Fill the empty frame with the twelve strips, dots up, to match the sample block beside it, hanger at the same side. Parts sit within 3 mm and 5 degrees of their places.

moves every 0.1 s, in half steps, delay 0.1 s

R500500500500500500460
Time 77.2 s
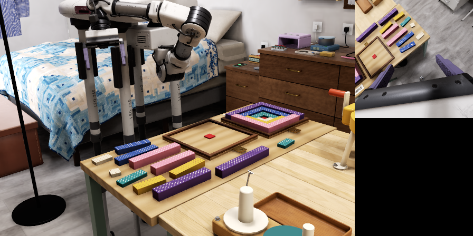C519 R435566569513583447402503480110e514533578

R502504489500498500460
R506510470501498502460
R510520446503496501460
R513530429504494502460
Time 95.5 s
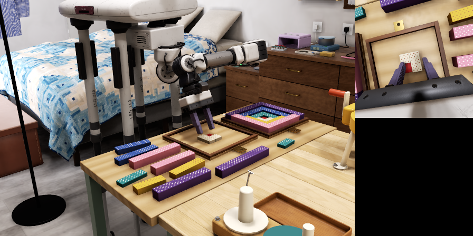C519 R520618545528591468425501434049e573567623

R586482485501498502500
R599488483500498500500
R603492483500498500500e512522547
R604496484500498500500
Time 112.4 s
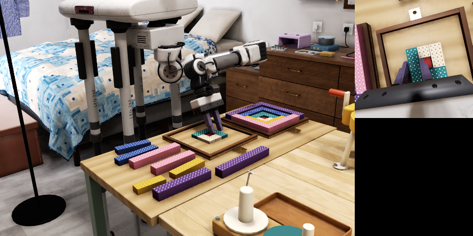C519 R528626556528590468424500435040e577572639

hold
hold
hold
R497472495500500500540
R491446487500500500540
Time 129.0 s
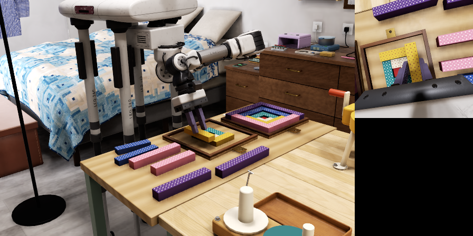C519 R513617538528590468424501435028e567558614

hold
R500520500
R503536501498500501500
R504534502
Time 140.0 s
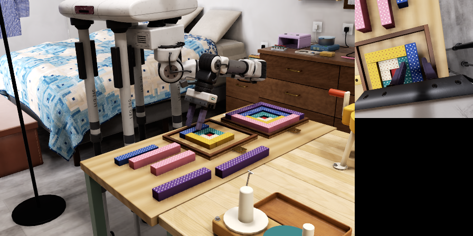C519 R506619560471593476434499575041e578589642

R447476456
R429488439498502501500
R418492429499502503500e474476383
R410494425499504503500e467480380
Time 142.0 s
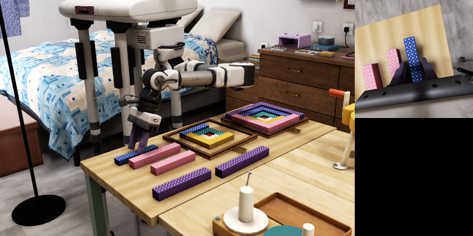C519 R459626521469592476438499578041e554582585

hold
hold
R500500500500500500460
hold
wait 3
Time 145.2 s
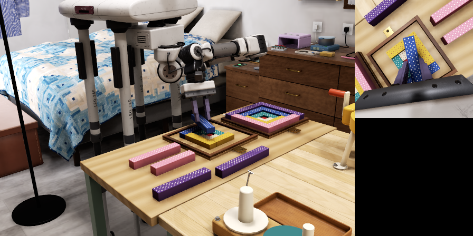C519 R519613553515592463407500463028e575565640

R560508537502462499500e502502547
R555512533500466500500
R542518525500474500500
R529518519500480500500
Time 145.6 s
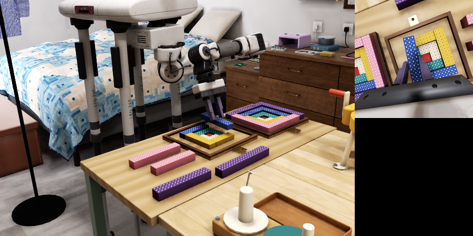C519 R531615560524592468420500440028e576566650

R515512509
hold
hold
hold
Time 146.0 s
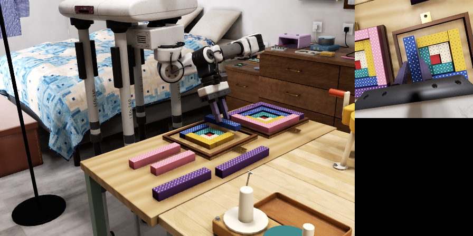C519 R534617562526592469424500435028e576566651

R499518498
R499536498
R498534497
R496520498
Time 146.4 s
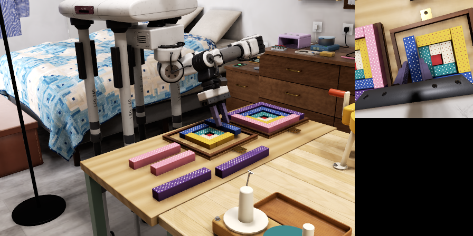C519 R534622561526592469424500435028e576568650

R496510498
R497506499
hold
hold
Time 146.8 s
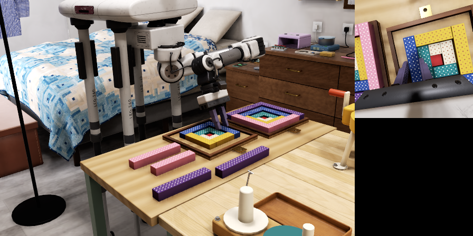C519 R534624561526592469424500435028e576569649

R500500500500500500517
hold
hold
hold
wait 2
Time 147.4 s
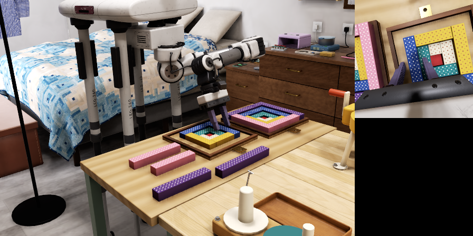C519 R534624561526592469424500435045e576569649

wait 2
R499472498500502500500
R496446493500504500500
R485454481500514500500
R476480468500524500500
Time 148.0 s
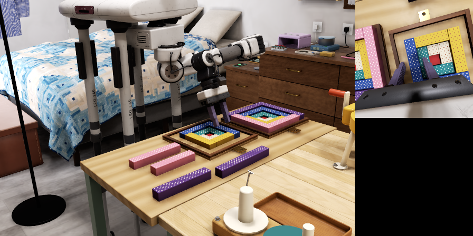C519 R533617560525592469423500437045e576566648

R470494458500532500500
R466494451499538498500
R462494449499540498500
R463494448498540501500
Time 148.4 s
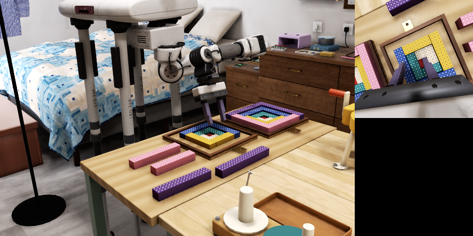C519 R527615553519591464411500454045e576566642

R463496448498540501500
R462496449498540501500
R462496449499540498500
R463496450499540498500
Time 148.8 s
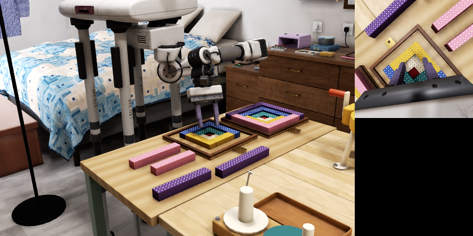C519 R518614540506591460401500485045e575569630

R463498450498540501500
R462500449498540501500
R462500449498538501500
R461500451498538501500
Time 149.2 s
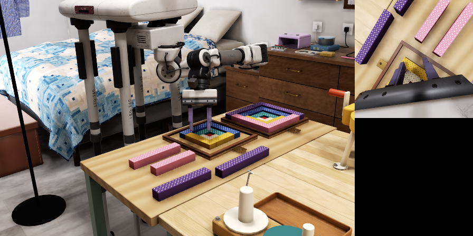C519 R510614530494591459401500514045e573573620

R464502452498540501500
R463504450498540501500
R463504450498540501500e481526445
R463504450499540498500e478522445
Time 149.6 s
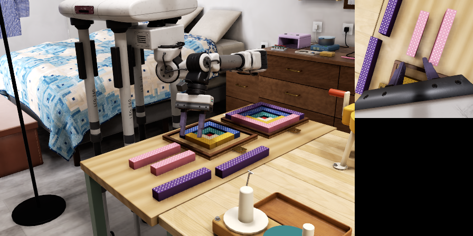C519 R502615520482591462409499542045e570577609

R464504452497540499500e477524446
R462506453498540501500
R465508454498536501500
R468514459500534500500
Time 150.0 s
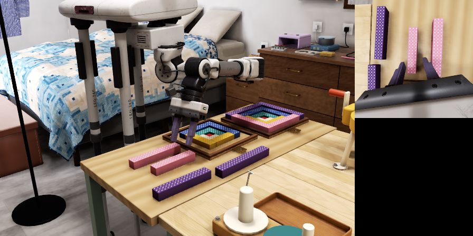C519 R493616510471590469425499566045e565581598

R476516468500526500500
R483520478498518501500
R491514489498510501500
R497506495
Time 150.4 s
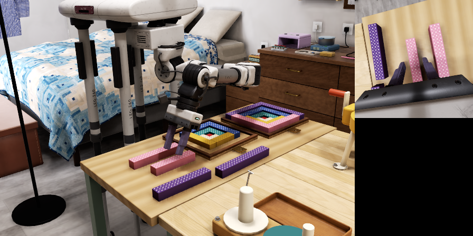C519 R489619504466590474438499578045e561584592

hold
R500500500
hold
R500510500
R500520500
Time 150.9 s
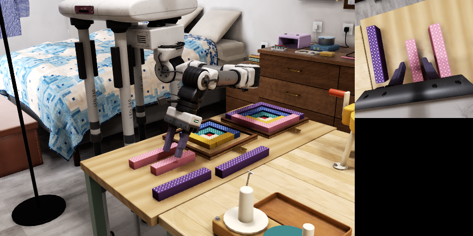C519 R489620503465590474438499579045e561584592

R500524500
R500520500
hold
hold
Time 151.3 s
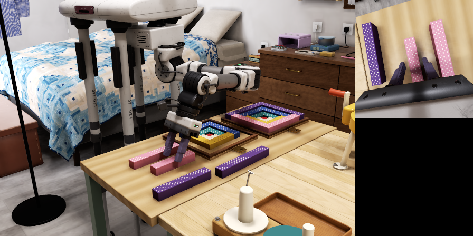C519 R488624503465590474438499579045e561587592

hold
R500500500502500499460
R500500500502500499460
R500500500500500500460
hold
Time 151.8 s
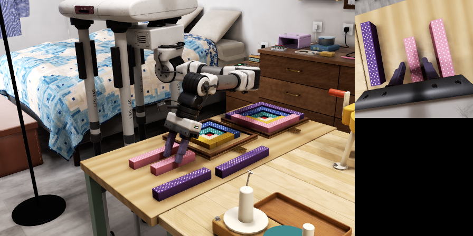C519 R488624503466590474438499579045e561587592

hold
R500500500500500500467
hold
hold
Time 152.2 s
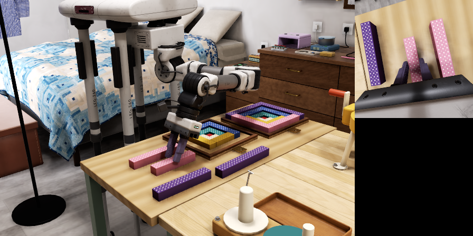C519 R488624503466590474438499579028e561587592

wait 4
R500464500
R504432502
R524432518
R549458535500498500500
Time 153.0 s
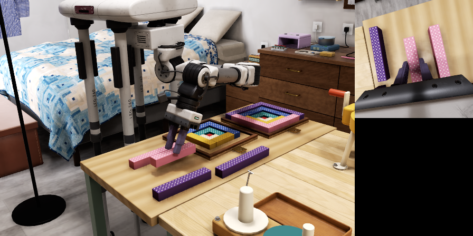C519 R490614505466590474438499579028e561581593

R572476548
R582486556500498500500
R587494560500498500500
R590498561500498500500
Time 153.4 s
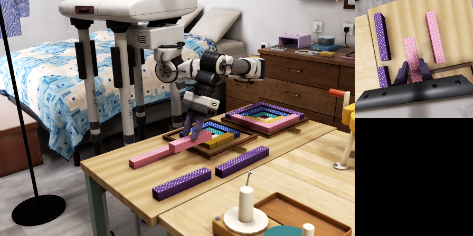C519 R507611515466590473437500577028e570582608

R590500561500498500500
R587504560
R582510556502498499500
R575516549e517526566
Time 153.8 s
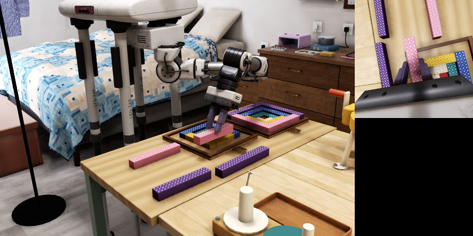C519 R525611527466590472436500577028e576586625

R558520538500498500500
R540520529
R521512515
hold
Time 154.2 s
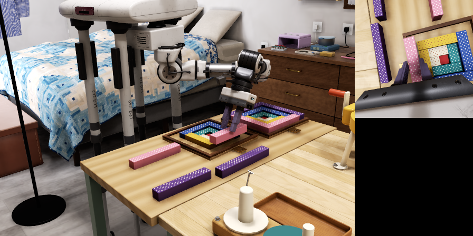C519 R535615534467590472435500576028e578590634

hold
hold
R498508501
R498518504502500499500
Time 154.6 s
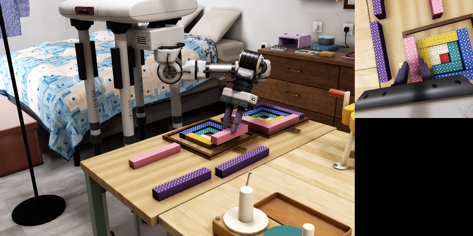C519 R535616534467590472435500576028e578590634

R498518504
R498514504
R498512504
R498512501
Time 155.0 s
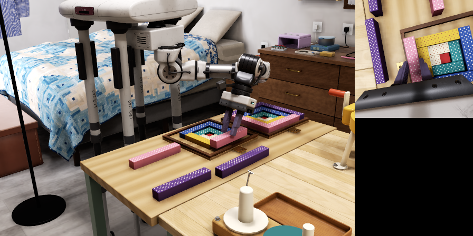C519 R534619534467590473435499576028e578592635

R500512500
R500512500
R500510500
R500508500
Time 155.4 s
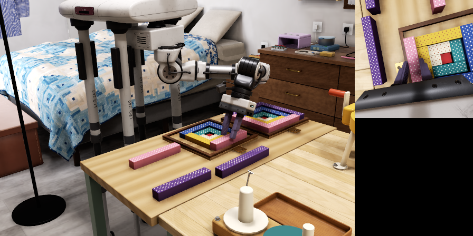C519 R534622534467590473435499576028e578593635

hold
hold
hold
R500500500500500500517
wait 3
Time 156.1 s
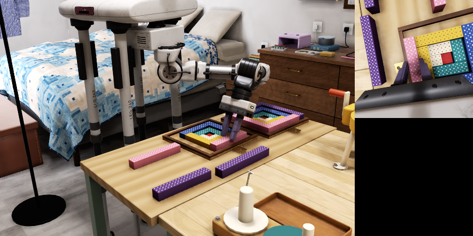C519 R534622534467590473435499576033e578593635

hold
hold
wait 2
R496472498
R485446495
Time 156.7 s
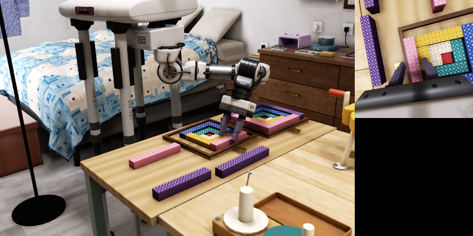C519 R534622534467590473435499576045e578592635

R459452489
R432476480
R409490471500502500500
R396492465
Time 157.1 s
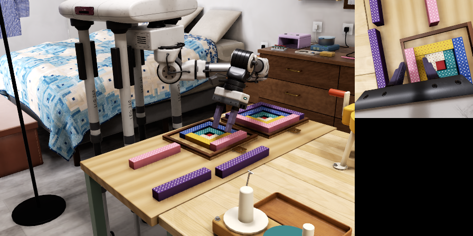C519 R524613531467590473435499576045e576587627

R389494465502502499500
R388498463502502499500
R388502463e469488415
R389506465500502500500e461488415
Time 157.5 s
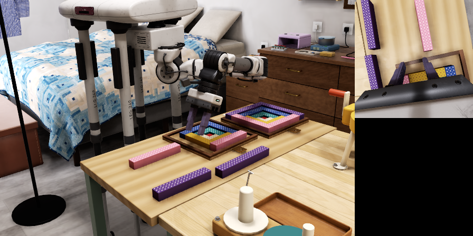C519 R501613524468591474436499577045e570582609

R395512468e462492424
R407520470500502500500
R425526477
R447534485500502500500
